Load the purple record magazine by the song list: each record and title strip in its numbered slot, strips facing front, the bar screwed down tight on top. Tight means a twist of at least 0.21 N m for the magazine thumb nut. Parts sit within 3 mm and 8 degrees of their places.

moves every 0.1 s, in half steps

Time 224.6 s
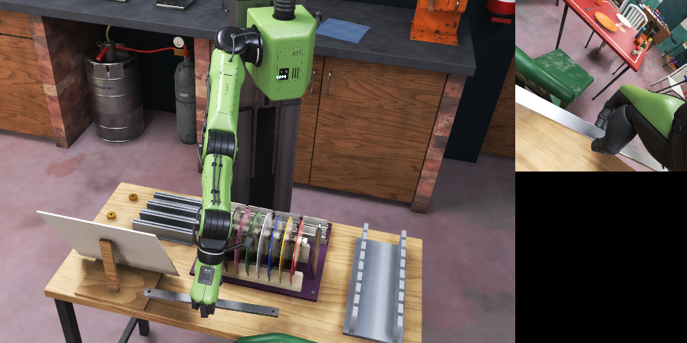C537 R479771470498598521480520404017t510518625i520549621m507550620r490540566e479714556

R500462500e500460500
R500460500e500462500
R502460501e500464500
R500462500e499464502
R499466502e499464502
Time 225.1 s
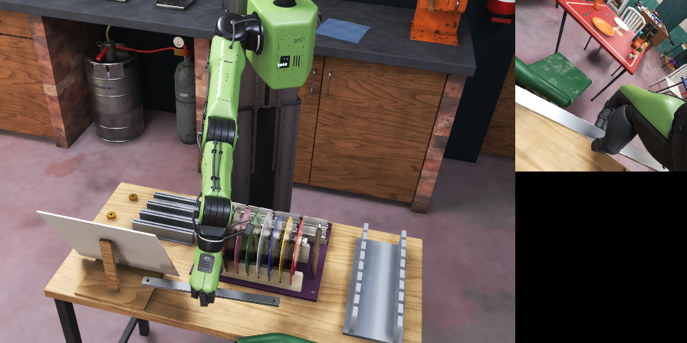C537 R479760470498598521480520404017t510518625i520549621m507550620r490540566e479704556

R500462500e499462502
R500462500e500462500
R500462500e500464500
R501464503e499466502
R500462500e499462502
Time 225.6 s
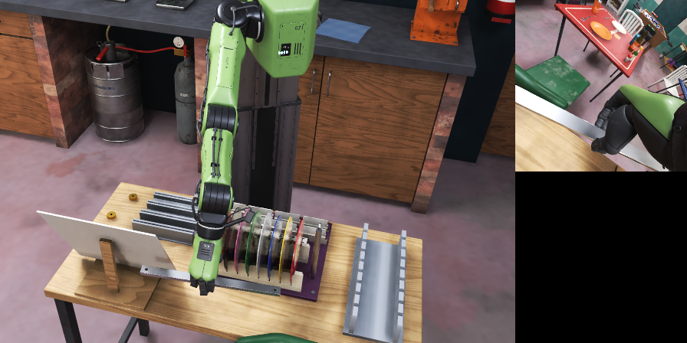C537 R479751470498598521480520404017t510518625i520549621m507550620r490540566e479694556

R500462500e500462500
R500464500e500464500
R501474503e500466500
R501486503e500474500
hold
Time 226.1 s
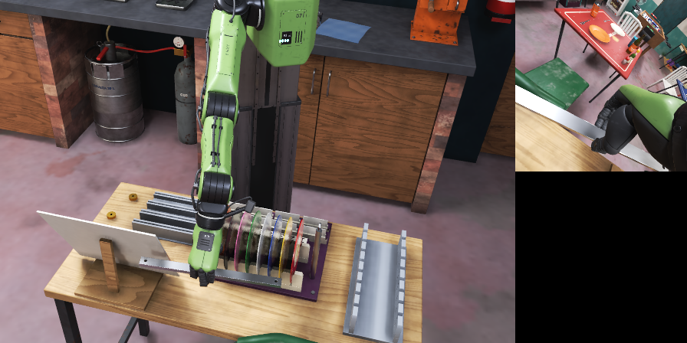C537 R479744470498598521480521404017t510518625i520549621m507550620r490540566e479685556

hold
hold
hold
R514496502498498499500
R531496506496498498500
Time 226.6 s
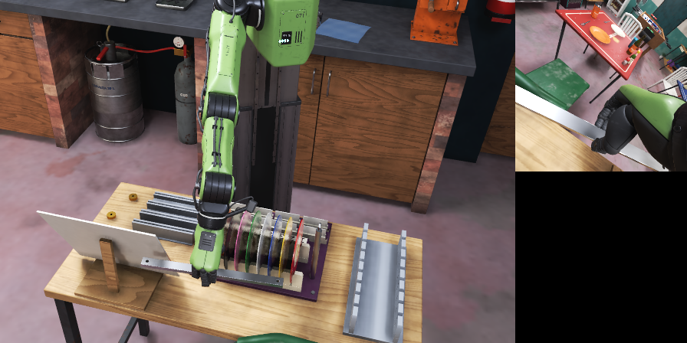C537 R481744470499598520481520404017t510518625i520549621m507550620r490540566e480686557

R548494511493496497500
R558490518490494498500
R560484533491494496500
R555478548494498495500
R536476565496504494500
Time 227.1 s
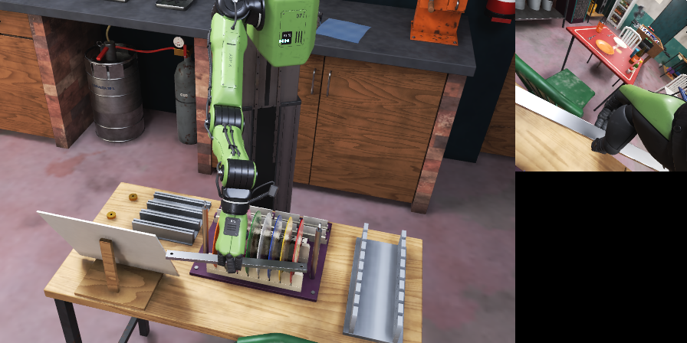C537 R495740478502599513485513402017t510518625i520549621m507550619r490540566e483700566

R513472577499508497500
R490472586501514498500
R473472591501518498500
R461474592502522501500
R457474591502524501500
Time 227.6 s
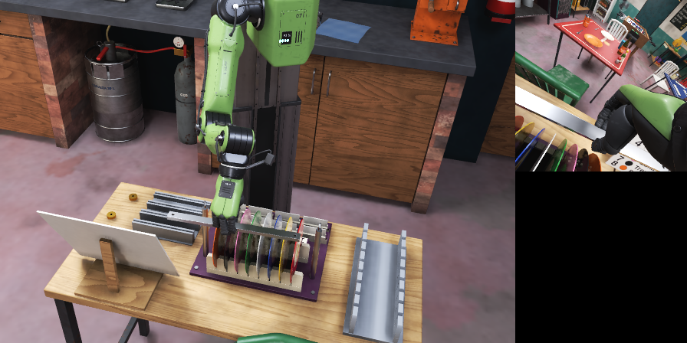C537 R490734500505599511472512405017t510518625i520549621m507550619r490540566e475715581

R456474585501524503500
R457476582501524503500
R462480571501522503500
R468484558501518503500
R476488542501514503500
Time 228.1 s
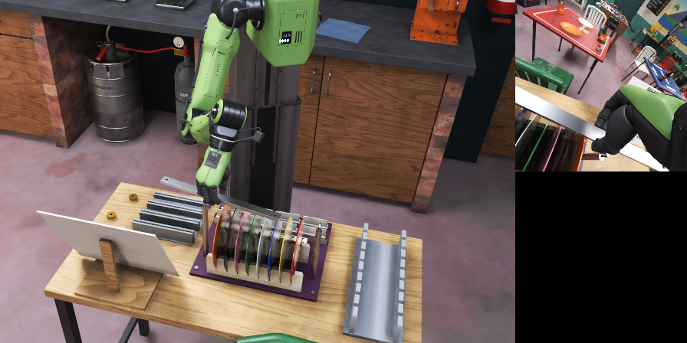C537 R479728521505599509452510413017t510518625i520549621m507550619r490540566e463720593

R482490529501510503500
R491494515
hold
hold
hold
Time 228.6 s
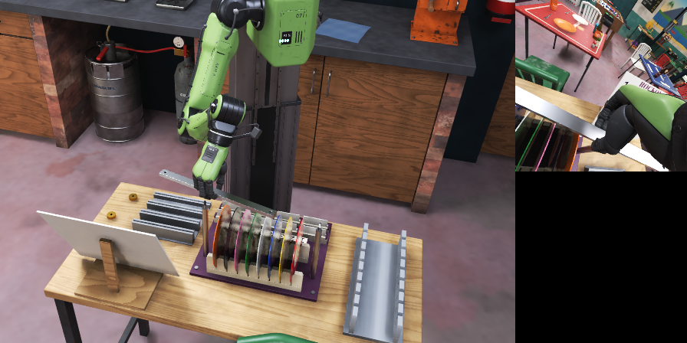C537 R478727524504599509449510414017t510518625i520549621m507550619r490540566e460720594

B500500504
B500500518
B500500537
B500500552
R505498498 B500500557
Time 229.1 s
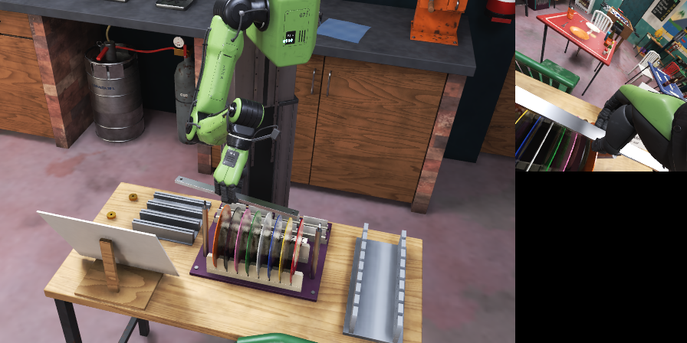C537 R491727521503599510458510410017t510518625i520549621m507550619r490540566e466720589

B500500552
B500500540
B500500522
R497498501
R497500501
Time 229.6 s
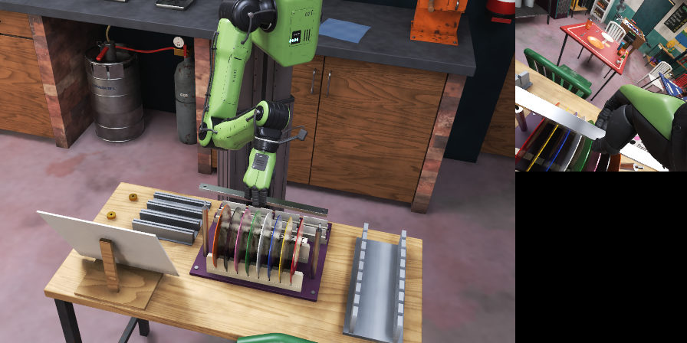C537 R508727518502599510469510405017t510518625i520549621m507550619r490540566e476720583

hold
hold
hold
R502508496500498500500
R501516494
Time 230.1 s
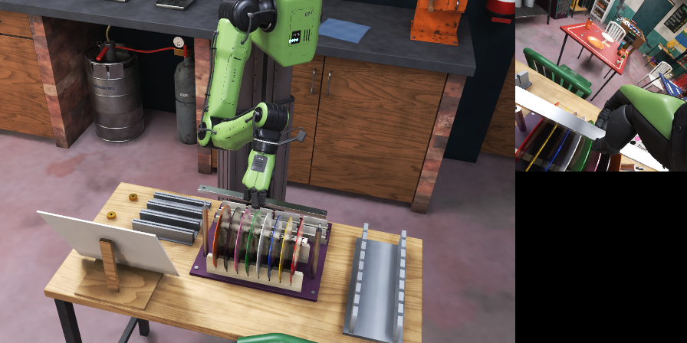C537 R508729518502599510469510405017t510518625i520549621m507550619r490540566e475720583

R499520502
R499518511503502499500
R500518509504502500500
R501516503
R500510500
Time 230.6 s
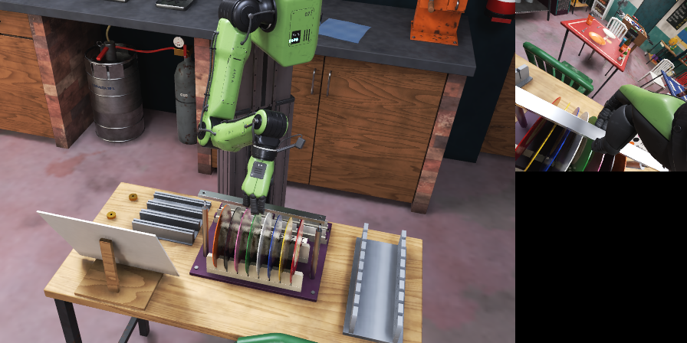C537 R508734519502599512469512406017t510518625i520549621m507550619r490540566e475721586

hold
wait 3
R502498501
hold
hold
R504502502497500496500
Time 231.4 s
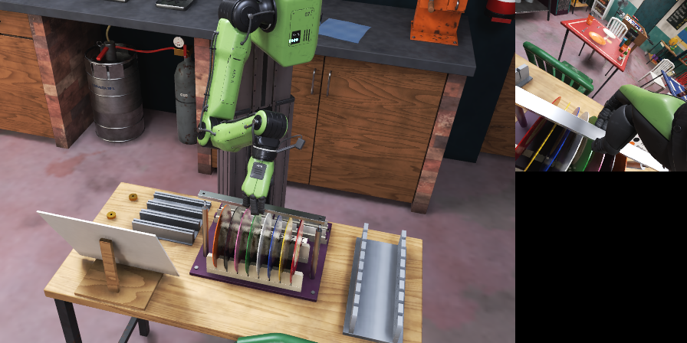C537 R508734519502599512469512406017t510518625i520549621m507550619r490540566e475721586

R504504502495502496500
hold
R499500502498500499500
hold
hold
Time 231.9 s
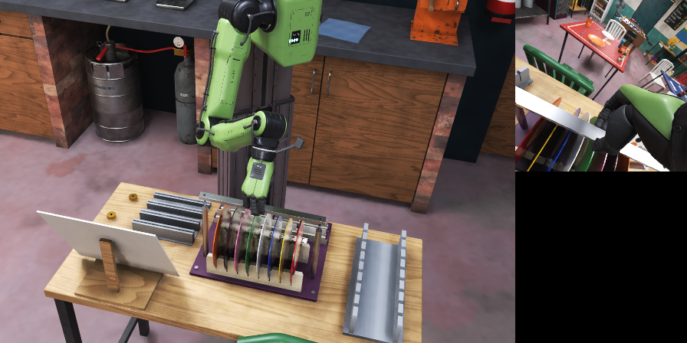C537 R508735519504599509468510406017t510518625i520549621m507550619r490540566e474722588

R500502500
R500506500
R500512500
R502514501501500498500
R502512501
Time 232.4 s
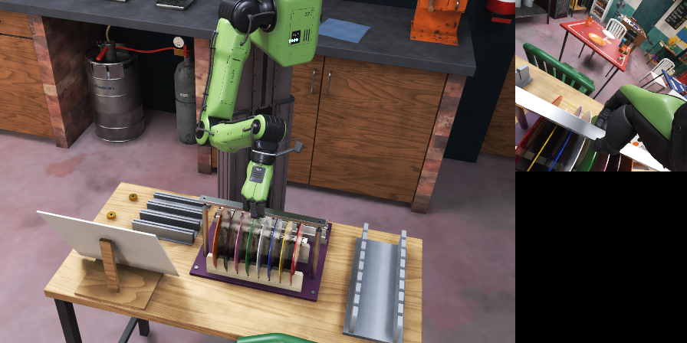C537 R508738519505599510468510406017t510518625i520549621m507550619r490540566e473722589

R502508501
R500504500
hold
hold
hold
R502506501
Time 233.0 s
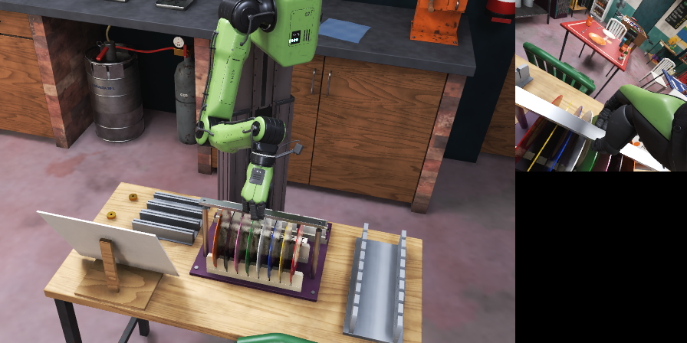C537 R508739519505599509469510406017t510518625i520549621m507550619r490540566e473723590

R502516501
R502520501501500498500
R499518502
R499510502
hold
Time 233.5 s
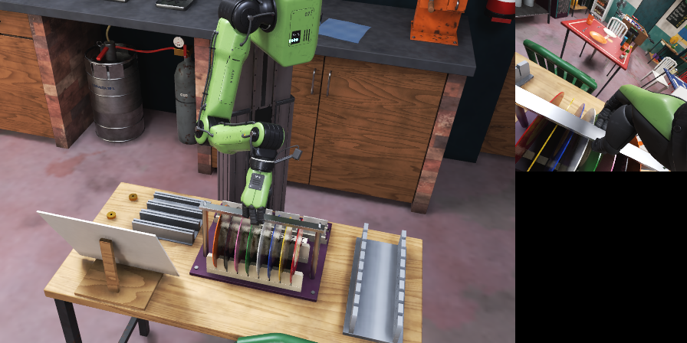C537 R508743519505599510469511406017t510518625i520549621m507550619r490540566e472723592

hold
Rt502515498i499500500m499497499
Rt502506500i499514505m498494493
Rt503489502i499531508m498490479
R500502500t504476500i497548504m499489463
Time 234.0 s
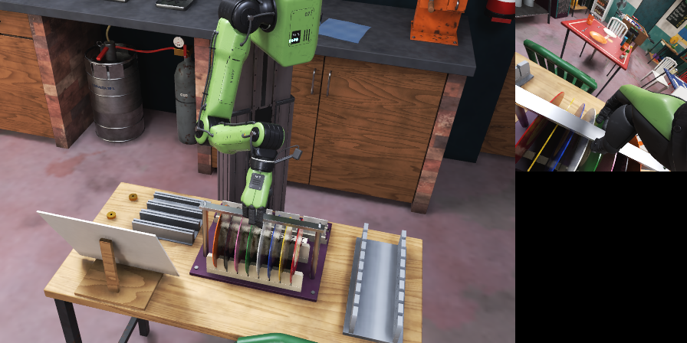C537 R508743519506599510469511406031t512513626i519570628m505549611r490540566e473723592

Rt504472498i496543498m500494463
R501498503t502479496i498527495m501500477
Ri498511497m501501491
Rm501500495
Rt500499500m500501496
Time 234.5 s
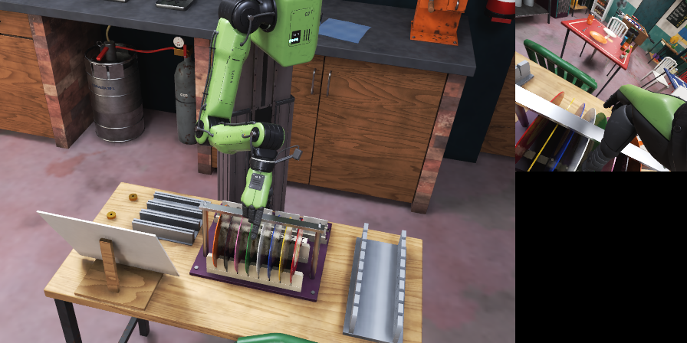C537 R508743519506599510469511406071t515488623i515606624m506543577r490540566e473723592

hold
hold
hold
hold
R500496500
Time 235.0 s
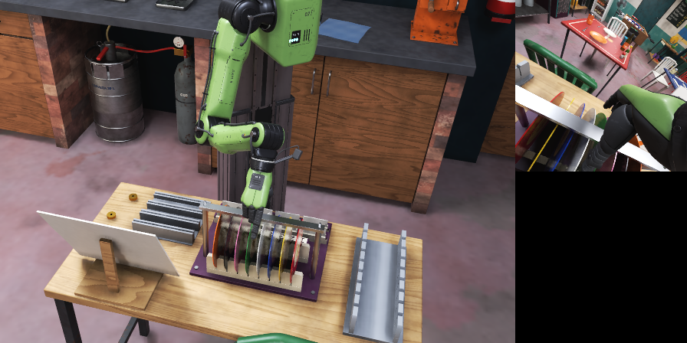C537 R508743519506599510469511406071t515488623i515604624m506544574r490540566e473723592

R500484500e501484498
R500468500e500466500
R500456500e501456498
R499448502e503456495
R500448500e503458495
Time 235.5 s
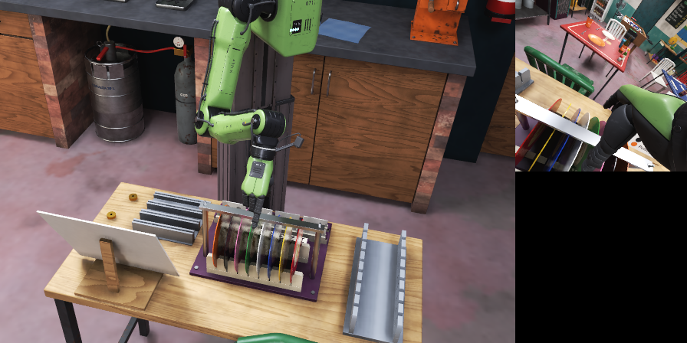C537 R508732519505599510468511406071t515488623i515604624m506544574r490540566e473715591

R500456500e501458498
R500460500e500458500
R500460500e500458500
R500458500e501458498
R500462500e500460500
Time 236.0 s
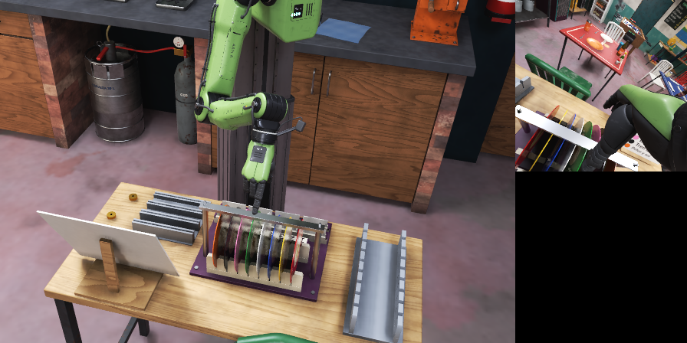C537 R508722519505599510468511406071t515488623i515604624m506544574r490540566e473704591

R500472500e499462506
R499488502
hold
hold
hold
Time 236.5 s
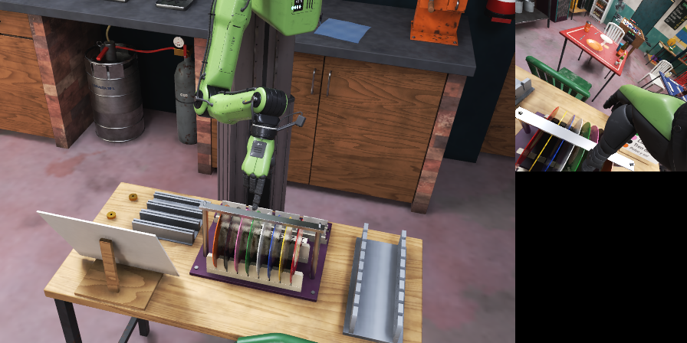C537 R508719519506599510469511406071t515488623i515604624m506544574r490540566e472699592

hold
R487508505499504502500t500504501i500496501
R472520509498506504500t500511501i500488501
R456530515497508505500i500488501
R443538517497510505500t500513500i500492499
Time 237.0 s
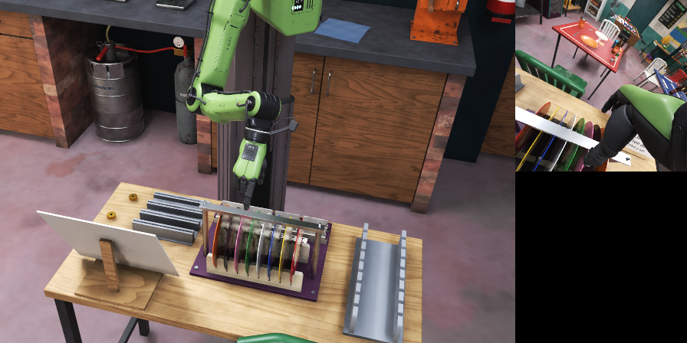C537 R501724521503600508464509407054t515498624i515592626m506544574r490540566e467699595

R430548522497514507500t500512500i500491499
R418556528497516507500t500513500i500489500
R407560534498518510500t500513500i500487500
R402562536498518510500t500501500i500497500
R401562537497518507500t500505500i500495500m500500499r500500499
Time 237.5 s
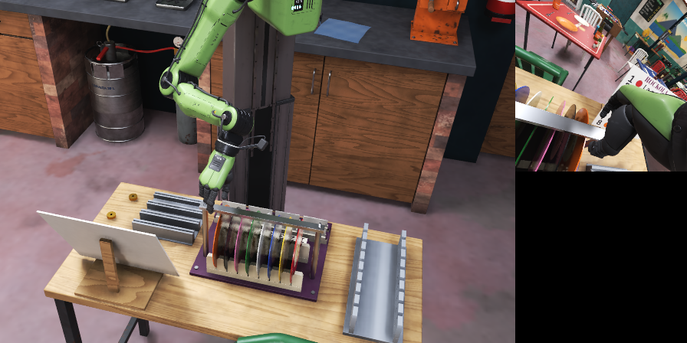C537 R480738528497600506451504413033t515514624i515579625m506544574r490540566e447694606

R399562541496518505500t500501500i500497500m500499500r500501500
R397558545497518505500t500503500i500495500r500500501
R396554546497518505500t501504500m500500501r500500501
R398552547496518503500t500503500i500497500
R397550551497518501500t501510499i501490499m500500498r500500498
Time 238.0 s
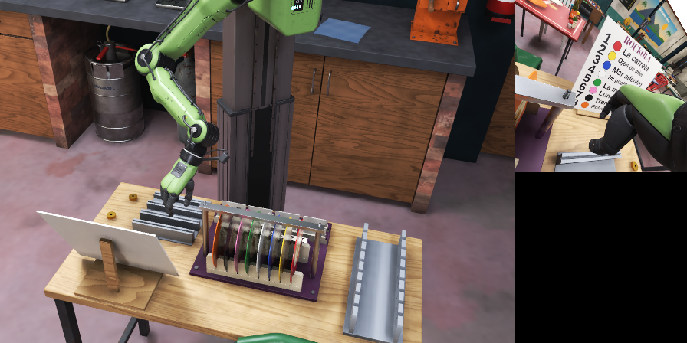C537 R449755541494600503435499424026t515517624i515574625m506543574r490540566e429682616

R398546554497516501500t500502500i500498500m501500500r500500499
R398544554497516501500i500502500
R398542556498518499500i499505500m500500501r500500501
R398542558499518497500
R398540558499520497500
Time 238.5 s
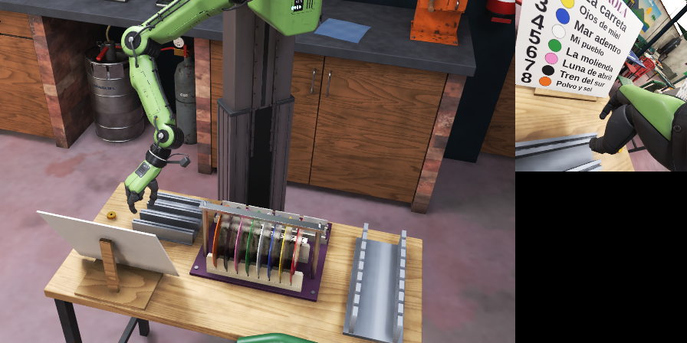C537 R424766555495600502425498434024t515519624i515574625m506543574r490540566e420671622

R399538559497520496500
R405538557497520496500
R413536554497518496500
R428534546497516496500
R444530535498516499500
